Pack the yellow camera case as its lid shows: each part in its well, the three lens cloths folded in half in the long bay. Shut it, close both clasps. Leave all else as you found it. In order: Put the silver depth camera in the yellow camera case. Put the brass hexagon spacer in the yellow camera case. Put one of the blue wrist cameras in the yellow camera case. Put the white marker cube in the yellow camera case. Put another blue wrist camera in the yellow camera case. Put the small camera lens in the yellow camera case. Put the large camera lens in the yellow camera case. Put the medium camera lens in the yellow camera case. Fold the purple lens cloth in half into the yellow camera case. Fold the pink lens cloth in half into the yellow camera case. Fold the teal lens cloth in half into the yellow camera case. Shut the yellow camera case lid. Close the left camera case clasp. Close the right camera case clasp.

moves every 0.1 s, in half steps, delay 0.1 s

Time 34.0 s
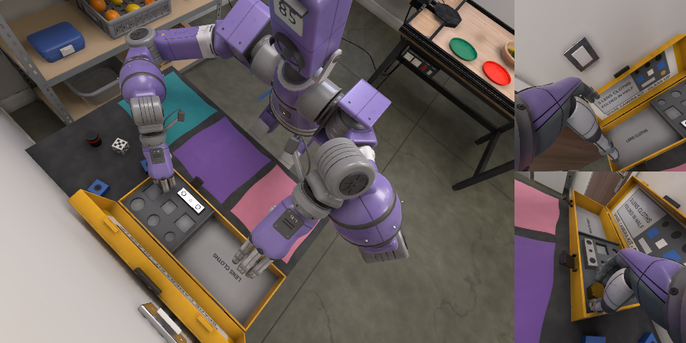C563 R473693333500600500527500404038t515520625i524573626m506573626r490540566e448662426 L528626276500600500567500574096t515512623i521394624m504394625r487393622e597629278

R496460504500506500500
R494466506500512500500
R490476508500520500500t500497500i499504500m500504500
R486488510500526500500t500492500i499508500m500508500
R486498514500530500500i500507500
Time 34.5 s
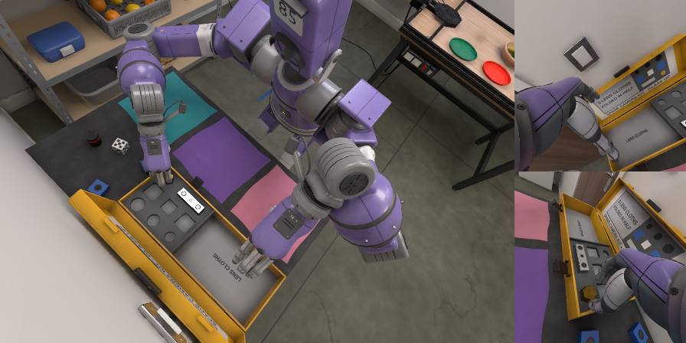C563 R471686334500600500516500401041t515519625i524575626m506575626r490540566e447659426 L528626276500600500567500574096t515512623i521394624m504394625r487393622e597629278

R486502514500530502500
R484500514500530502500
R484500514500532500500
R484500514500530500500
R484500514500530500500
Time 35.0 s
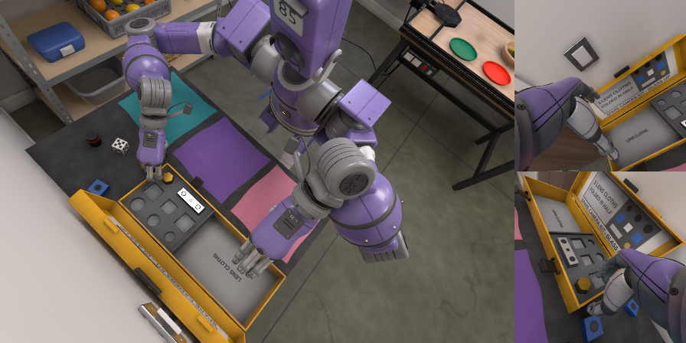C563 R467686338500600500487500401053t515513625i524581626m506581626r490540566e448658431 L528626276500600500567500574096t515512623i521394624m504394625r487393622e597629278

R484500514500532500500
R486500512500530500500
R486500512500530500500
R484500514500530500500
R484500516500530500500
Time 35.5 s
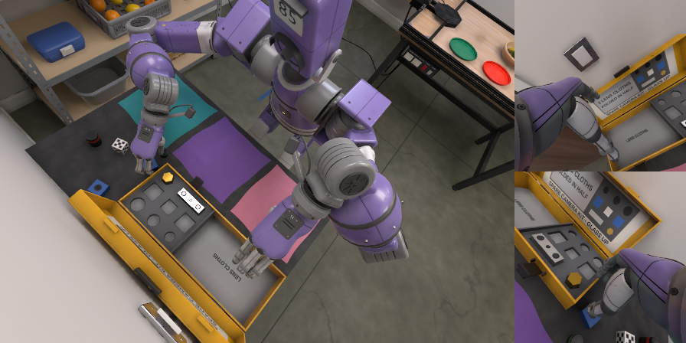C563 R462686342500600499457500410053t515513625i524581626m506581626r490540566e448658433 L528626276500600500567500574096t515512623i521394624m504394625r487393622e597629278

R484500514500530500500
R484502514500532502500e498494498
R486502514500532502500e498496494
R486504512500530500500
R486510512500530500500
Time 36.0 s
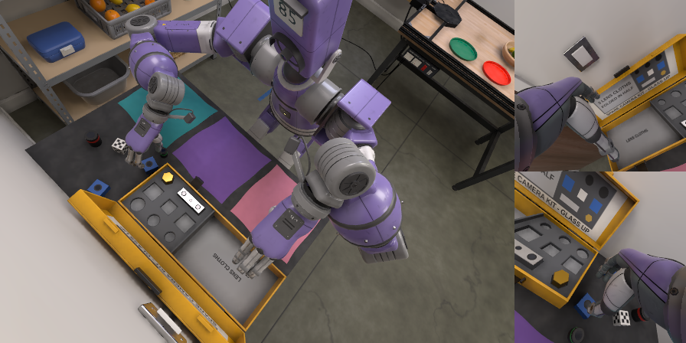C563 R458686346500600499433499426054t515513625i524581626m506581626r490540566e448658433 L528626276500600500567500574096t515512623i521394624m504394625r487393622e597629278

R488518510502530500500
R492530508502526500500
R494540506500522500500
R494546506500516500500
R498546504500508500500
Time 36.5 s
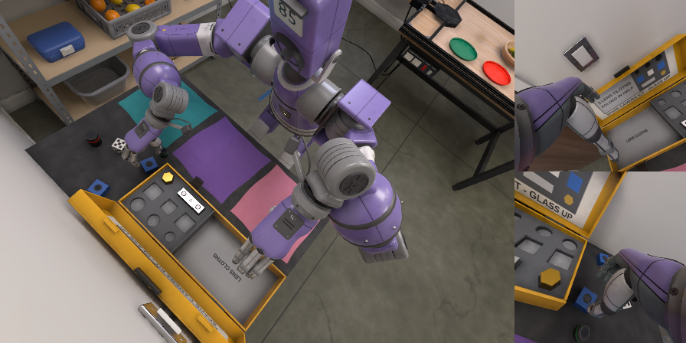C563 R456694348500600499419499442054t515513625i524581626m506581626r490540566e449661431 L528626276500600500567500574096t515512623i521394624m504394625r487393622e597629278

R500536500500504500500
R500526500
R500512500
hold
hold
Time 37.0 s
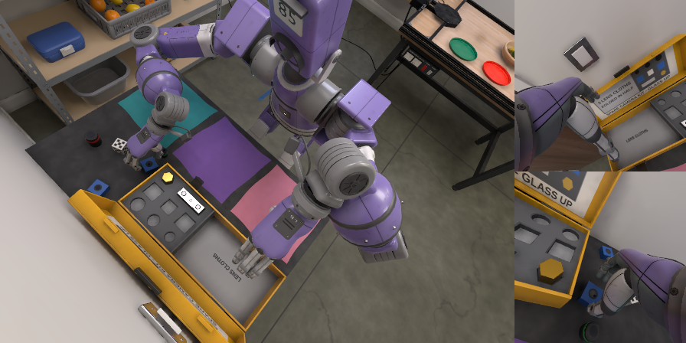C563 R456701348500600500417500444054t515513625i524581626m506581626r490540566e450665433 L528626276500600500567500574096t515512623i521394624m504394625r487393622e597629278

R500504500
R500508500
R500514500
R502520500
R502522500
R500520498
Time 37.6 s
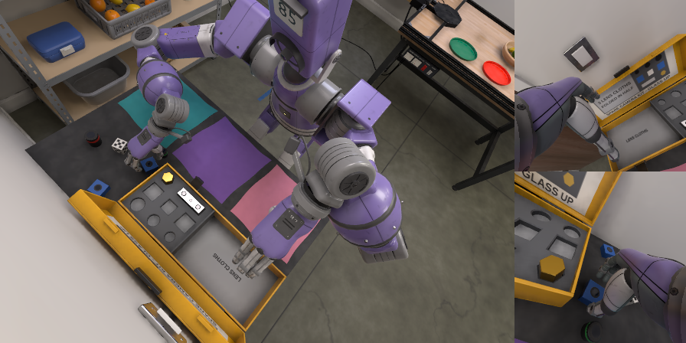C563 R456703348500600500417500444054t515513625i524581626m506581626r490540566e451666433 L528626276500600500567500574096t515512623i521394624m504394625r487393622e597629278

R500518500
R500512500
R500506500
hold
hold
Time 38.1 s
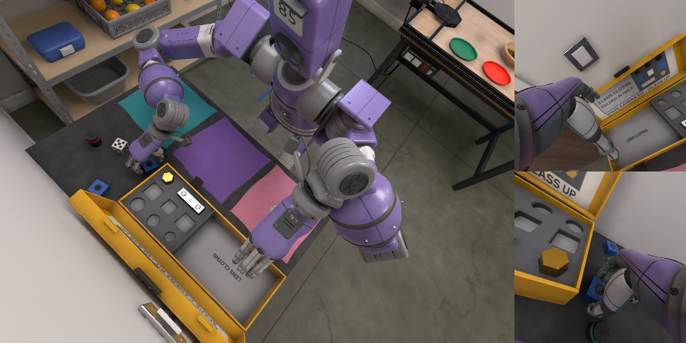C563 R456707348500600500417500444054t515513625i524581626m506581626r490540566e452668434 L528626276500600500567500574096t515512623i521394624m504394625r487393622e597629278

Rt500505500i500497500m500497500
Rt500507500i500495500m500495500
Ri500495500m500494500
Rt500505500i500494500m500494500
Rt500505500i500494500m500494500
Rt500501500i500494500m500494500
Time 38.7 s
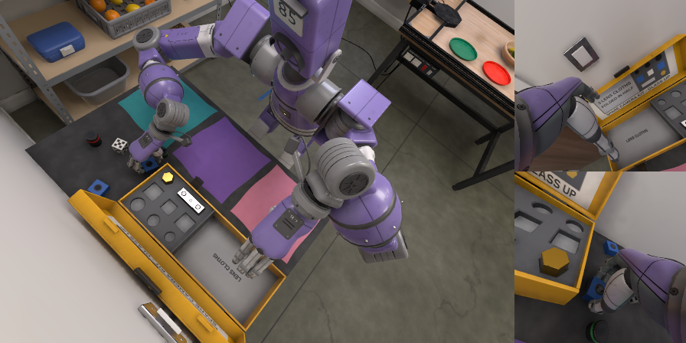C563 R456707348500600500417500444040t515519625i524574626m506574626r490540566e452668434 L528626276500600500567500574096t515512623i521394624m504394625r487393622e597629278

Rt500504499i499498499m500498499
Rt500512497i499496499m500496498r500501498
Rt501520495i499494498m500494497r500500497
Rt501518496i499492499
Rt501517496i499491498m499491497r500500497
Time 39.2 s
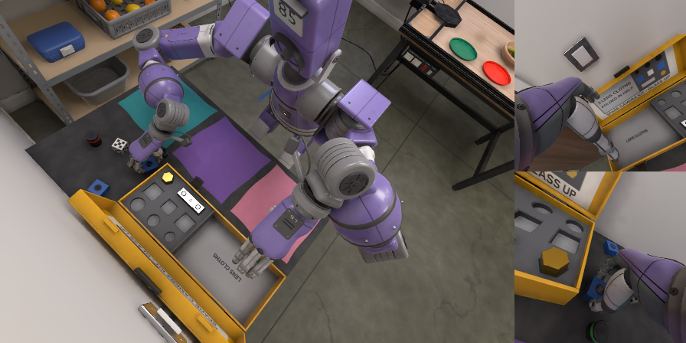C563 R456707348500600500417500444037t515521624i524574625m507573625r490540564e452668434 L528626276500600500567500574096t515512623i521394624m504394625r487393622e597629278

Ri499490498r500500497
hold
Rm500491498r500500497
hold
R500498500
R500488500r500501498
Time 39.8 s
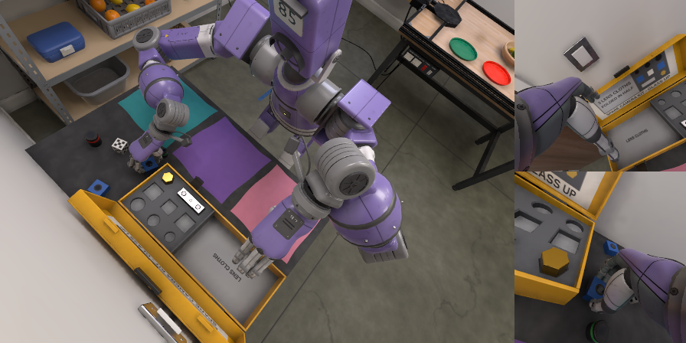C563 R456707348500600500417500444037t515521624i523573625m506573625r490540559e452668434 L528626276500600500567500574096t515512623i521394624m504394625r487393622e597629278

R500474500e494486494
R500458500e490478490
R500444500r500501499
R500432500
R502432498
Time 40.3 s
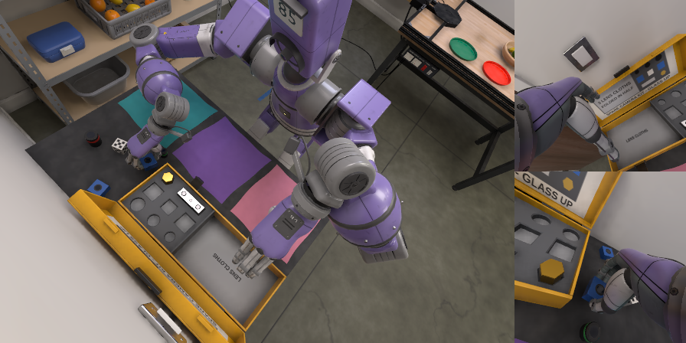C563 R456697348500600500417500444037t515521624i524573625m506573625r490542557e449663431 L528626276500600500567500574096t515512623i521394624m504394625r487393622e597629278

R506440490t502517496r500501499
R512452480502496500500
R522470464502494500500
R532486450500492500500
R538496442500490500500
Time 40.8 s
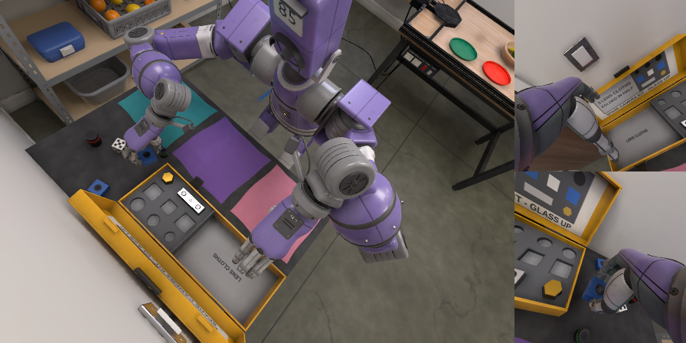C563 R460685342500600500419500442037t515521624i524573625m506573625r490543556e448662419 L528626276500600500567500574096t515512623i521394624m504394625r487393622e597629278

R538498440500490500500e508504430
R538498440500490500500e506492434
R540498440500490500500e504480436
R540498442500490500500e508484438
R538496440498490500500e514492440
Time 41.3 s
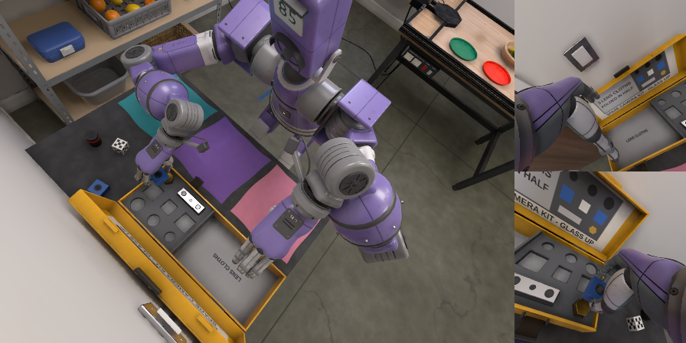C563 R470684327500600501424500434037t515521624i524573625m506573625r490543556e450660401 L528626276500600500567500574096t515512623i521394624m504394625r487393622e597629278

R538496440498490500500
R538498440500490500500
R538498442500492500500
R538500442500492500500
R538508444498492500500
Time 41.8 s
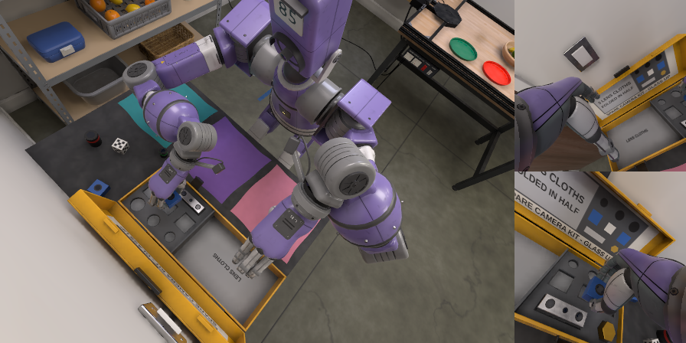C563 R480683311500600501430500428037t515521624i524573625m506573625r490543556e456659385 L528626276500600500567500574096t515512623i521394624m504394625r487393622e597629278

R536518448
R530530460e522506468
R522538474
R510536486
R504530496
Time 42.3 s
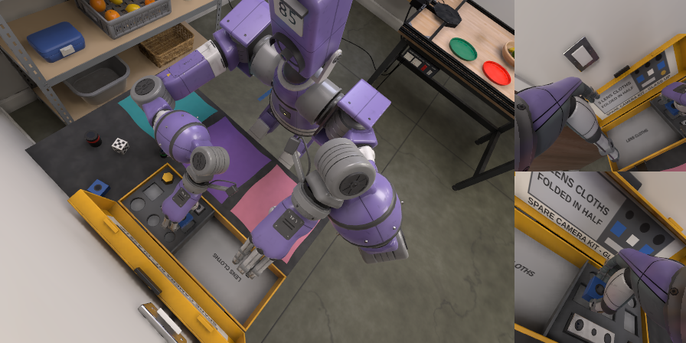C563 R488690300500600500432500426037t516521624i524573625m506573625r490543556e462662377 L528626276500600500567500574096t515512623i521394624m504394625r487393622e597629278

R500516500
hold
hold
R500500502500498498500
R500504502
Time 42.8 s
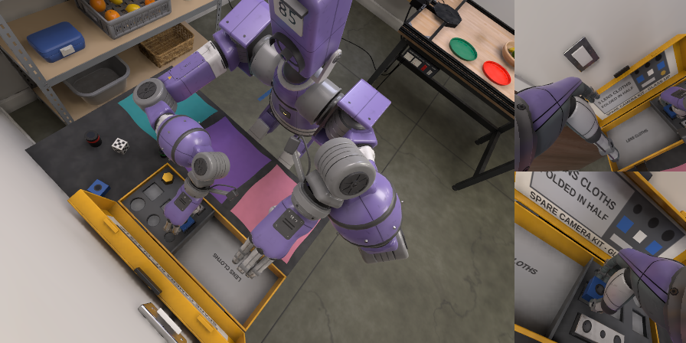C563 R488693300500600500433500426037t516521624i524573625m506573625r490543556e462663378 L528626276500600500567500574096t515512623i521394624m504394625r487393622e597629278

R502506502500496500500
R502506502
R500506500
R500506500
R500508500t500517496
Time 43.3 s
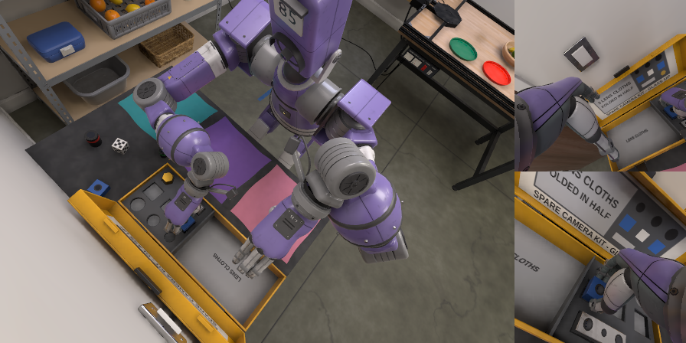C563 R489695300500600500434500425037t516521624i524573625m506572625r490543556e462664379 L528626276500600500567500574096t515512623i521394624m504394625r487393622e597629278

R500510500
R500500500
hold
hold
hold
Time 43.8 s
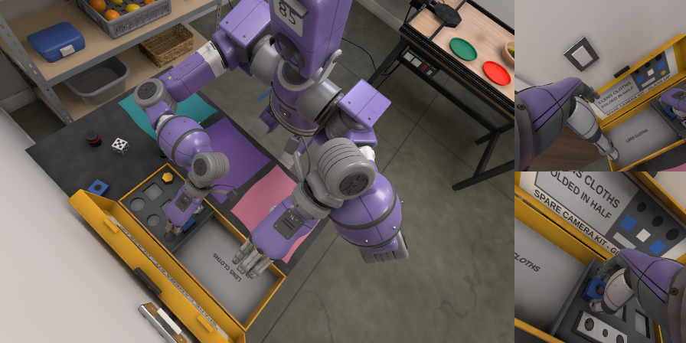C563 R489695300500600500434500425037t515521624i524573625m506572625r490543556e462664379 L528626276500600500567500574096t515512623i521394624m504394625r487393622e597629278

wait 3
R498500500
hold
R498502500
R498504500
hold
R498506500
hold
R498506502
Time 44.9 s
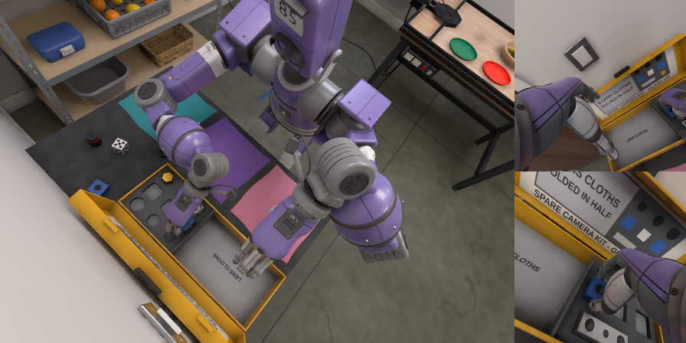C563 R489695300500600500434500425037t515520624i524572625m506572625r490543556e462664379 L528626276500600500567500574096t515512623i521394624m504394625r487393622e597629278

R498508502
hold
R496508502
R498500500
hold
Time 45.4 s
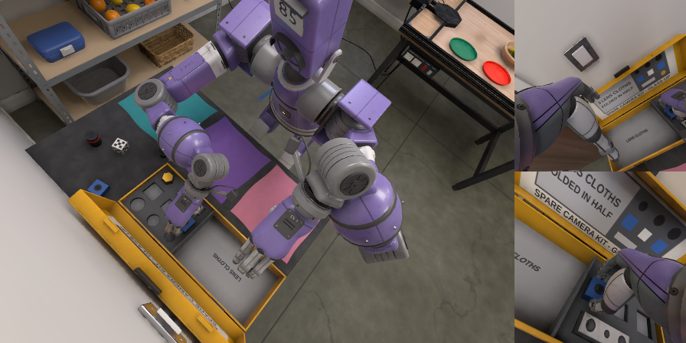C563 R489696299500600500434500425037t516520624i524572625m506572625r490543556e462665379 L528626276500600500567500574096t515512623i521394624m504394625r487393622e597629278

R498500502
hold
hold
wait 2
R498502502
R498506500
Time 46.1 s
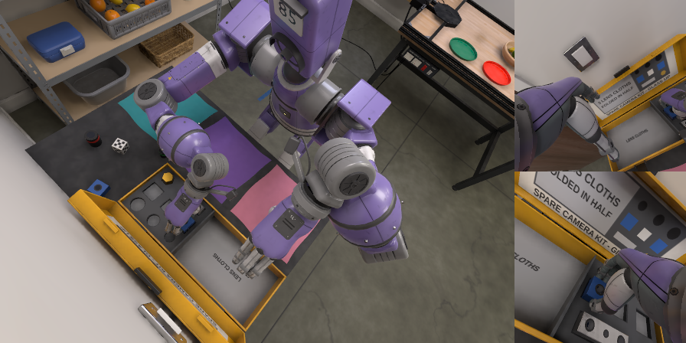C563 R489696300500600500434500425037t515521624i524573625m506573625r490543556e462665379 L528626276500600500567500574096t515512623i521394624m504394625r487393622e597629278

R500506500
R500506500
R500506502
R500508500
hold
hold
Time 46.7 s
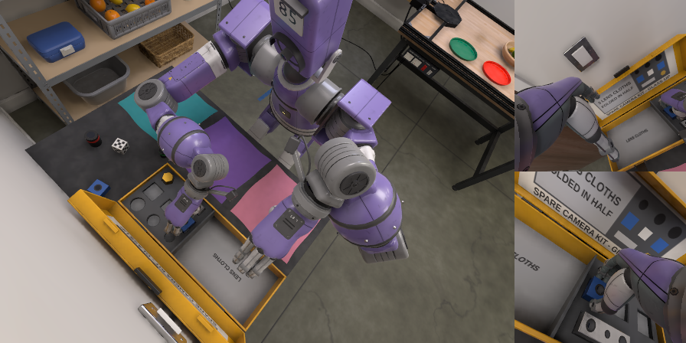C563 R489696299500600500434500425037t515520624i524572625m506572625r490543556e462665379 L528626276500600500567500574096t515512623i521394624m504394625r487393622e597629278

hold
R500500500500500500500
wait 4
Rt501511498i500495499m500495498
Rt500502500i500499500m500499500
Rt500499500i500501500m500501500
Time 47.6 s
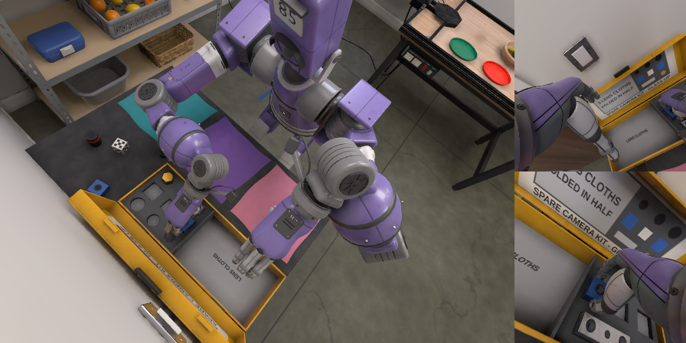C563 R489696299500600500434500425038t515520624i524573625m506573625r490543556e462665379 L528626276500600500567500574096t515512623i521394624m504394625r487393622e597629278

Rt500499500i500501500m500502500
Rt500498500i500502500m500502500
Rt500498500i500503500m500503500
Rt500494500i500505500m500507500r500499503
Rm500508500r500499505
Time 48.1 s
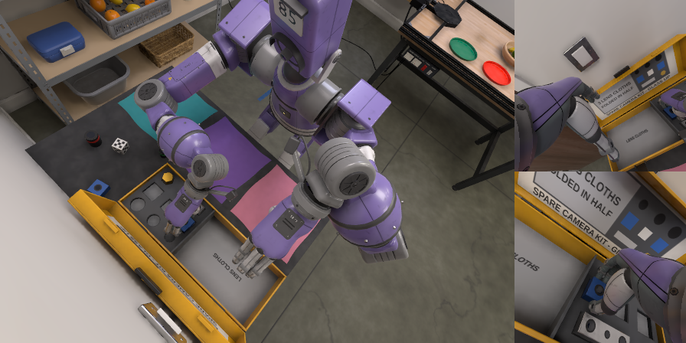C563 R489696299500600500434500425044t515517624i524576625m506575625r490543556e462665379 L528626276500600500567500574096t515512623i521394624m504394625r487393622e597629278

Ri500503500r500499505
Rt500499500m500504500r500499506
Rt500501500r500499505
Rt500501500m500501500r500499504
hold
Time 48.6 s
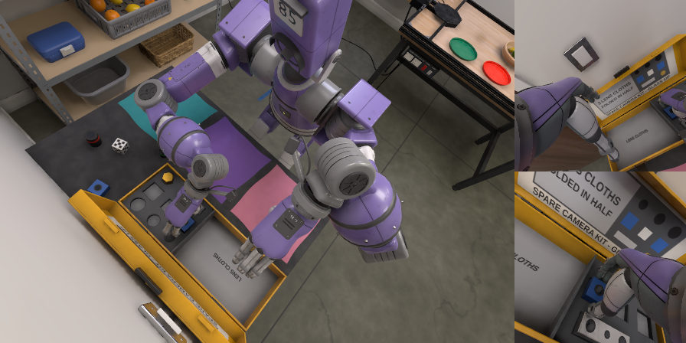C563 R489696299500600500434500425053t515513624i524580625m506583625r490541565e462665379 L528626276500600500567500574096t515512623i521394624m504394625r487393622e597629278

Rm500499500
Rm500498500r500500501
R500496500
R500488500502500500500m500498500
R498474502
R494458506
R486454516500496500500
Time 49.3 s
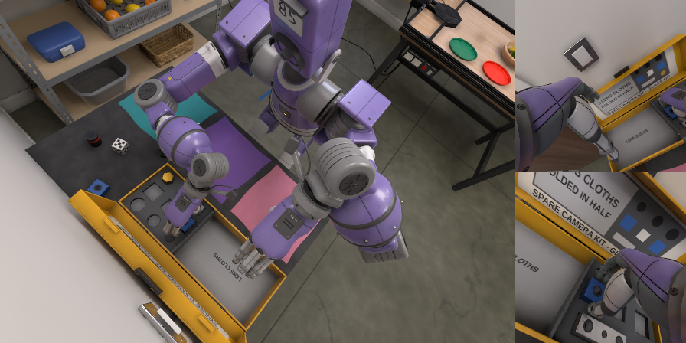C563 R488693300500600500434500425052t515513624i524580625m506581625r490541566e462663378 L528626276500600500567500574096t515512623i521394624m504394625r487393622e597629278

R474466530500494500500
R462480542500492500500
R452490552500490500500
R448498558500488500500e462494578
R446500560500488498500e464490584
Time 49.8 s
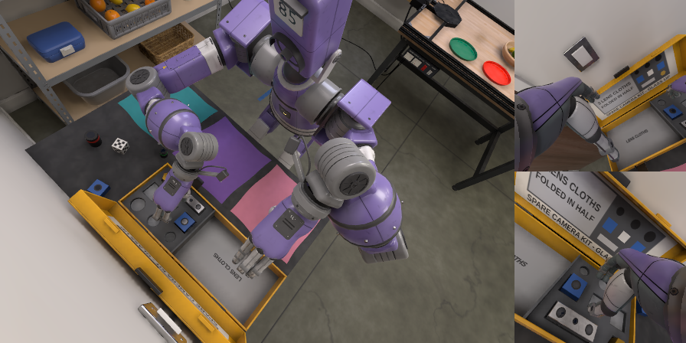C563 R479686310500600500440500420052t515513624i524580625m506581625r490541566e453661393 L528626276500600500567500574096t515512623i521394624m504394625r487393622e597629278

R448500560502490498500
R446500560502490500500
R446500560500490500500
R448500558500490500500
R448498558500488500500
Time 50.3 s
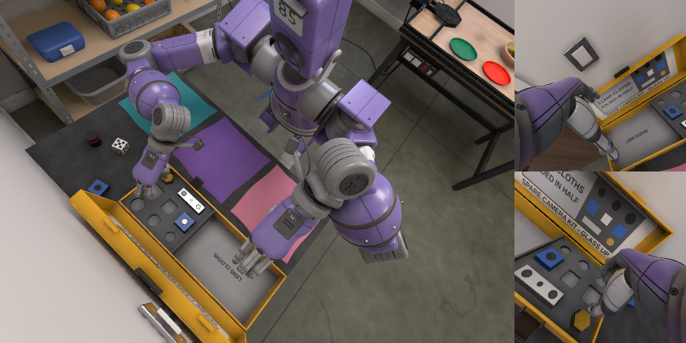C563 R466686324500600500447500415052t515513624i524580625m506581625r490541566e448659411 L528626276500600500567500574096t515512623i521394624m504394625r487393622e597629278

R448500558500488500500
R446500560500490500500
R446500560502490498500e504470584
R448498558502488498500
R446498558500488500500
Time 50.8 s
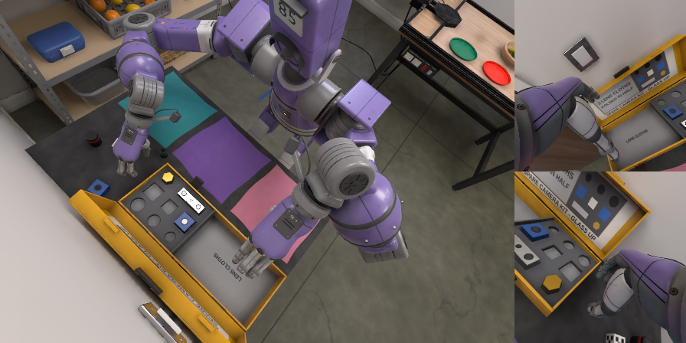C563 R450686342500600501457501410052t515513624i524580625m506581625r490541566e447652438 L528626276500600500567500574096t515512623i521394624m504394625r487393622e597629278

R446500560500490500500
R448502560500490500500
R448506556500488500500
R452518552500488500500
R460532542500490500500
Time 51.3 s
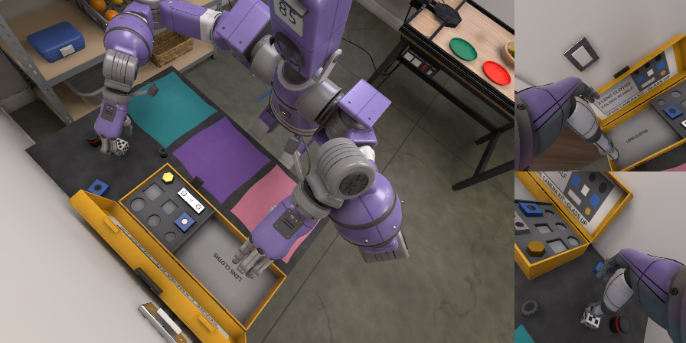C563 R436686357500600501467501405052t515513624i524580625m506581625r490541566e452645455 L528626276500600500567500574096t515512623i521394624m504394625r487393622e597629278

R474546530500492500500
R484552518500494500500
R494546506
R498532502
R500514500
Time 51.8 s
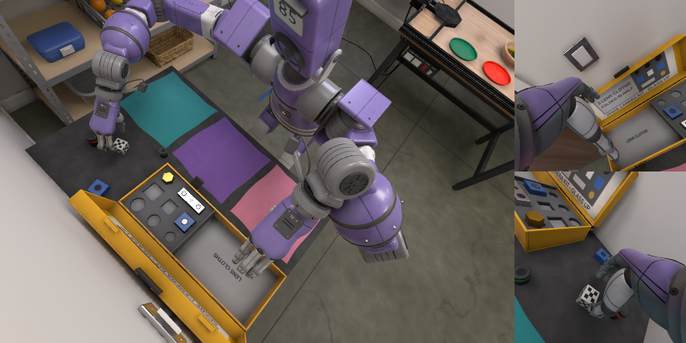C563 R431698363500600500473500404052t515513624i524580625m506581625r490541566e454645458 L528626276500600500567500574096t515512623i521394624m504394625r487393622e597629278

hold
hold
R502504500
R502510500
R500516500
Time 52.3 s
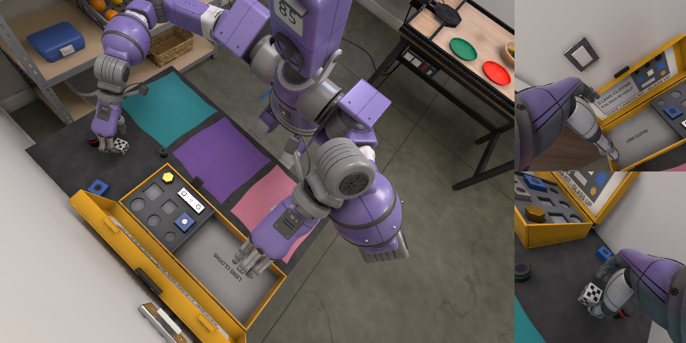C563 R431700363500600500473500404052t515513624i524580625m506581625r490541566e454646458 L528626276500600500567500574096t515512623i521394624m504394625r487393622e597629278

R500518500
R502520500
R502522500
R500518500
R500512500
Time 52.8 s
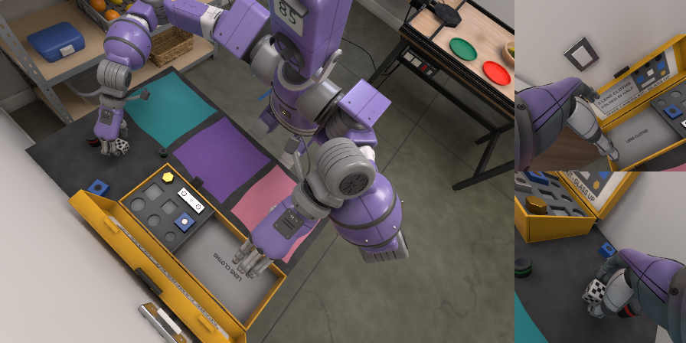C563 R431705363500600501472501404052t515513624i524580625m506581625r490541566e454647458 L528626276500600500567500574096t515512623i521394624m504394625r487393622e597629278

hold
hold
hold
Rt500505500i500495500m500495500
hold
Ri500495500m500495500
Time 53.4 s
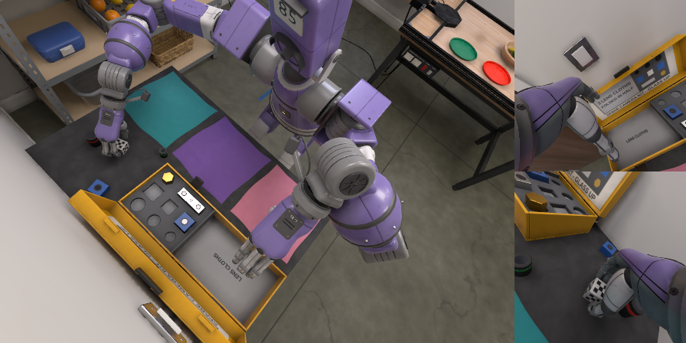C563 R431706363500600500472501404045t515517624i524576625m506577625r490541566e454647458 L528626276500600500567500574096t515512623i521394624m504394625r487393622e597629278

Rt500504500i500495500m500495500
Rt500504500i500495500m500495500
Ri500495500m500495500
Rt500504500i500495500m500495500
Rt500504500i500495500m500495500
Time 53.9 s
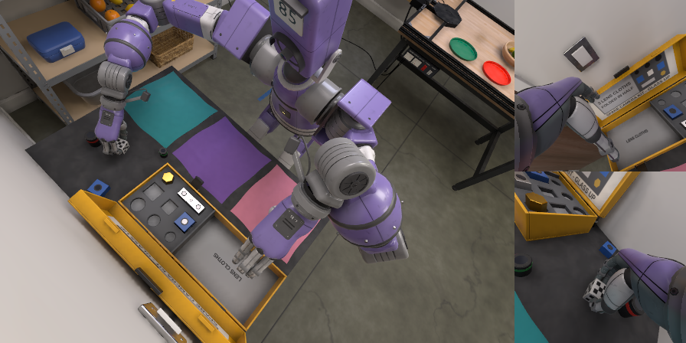C563 R431706363500600500472500404033t515521624i524569625m506570625r490541566e454647458 L528626276500600500567500574096t515512623i521394624m504394625r487393622e597629278

Rt500499500i499500500m500495500
Rt500501500i499499500m500499500
Rt501508499i499496499m500498499r500500499
Rt501516497i500493498m500496498r500500497
Rt501519496i499491498m500493497
